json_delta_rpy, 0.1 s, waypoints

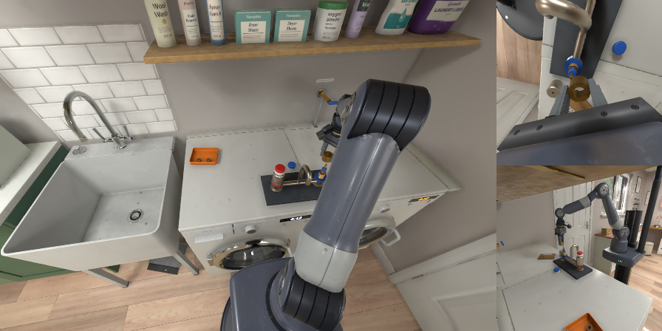R 493 -271 180, 0 0 -100, 86 52 0, 37. Camera 18 139 722, 66 -11 -75, -17 -99 0

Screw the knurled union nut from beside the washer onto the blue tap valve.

{"arm": {"position": {"x": -17.2, "y": 3.7, "z": -1.7}, "rotation": {"roll": 0.1, "pitch": 0.0, "yaw": 11.9}, "grip": 0.24}}
